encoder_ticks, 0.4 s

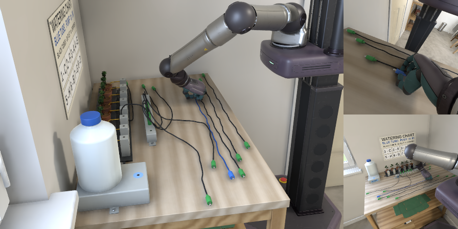R joints -39 80 -52 87 -145 -78 -15, 431 -55 857, -1 -39 -92, -100 0 1, 0, tips 18 36 105, 19 58 107, 6 44 64, -10 41 58, -21 40 52. Torso joints 772. Base. Camera 682 1354 1493, -9 -89 -44, -99 13 -5
1605,2957,1454,3036,401,1165,1881,0,18,36,105,19,58,107,6,44,64,-10,41,58,-21,40,52,772,0,0,2048

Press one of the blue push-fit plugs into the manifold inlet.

1596,2895,1437,3043,410,1125,1894,0,20,53,95,23,38,95,6,45,62,-11,42,56,-21,40,52,772,0,0,2048
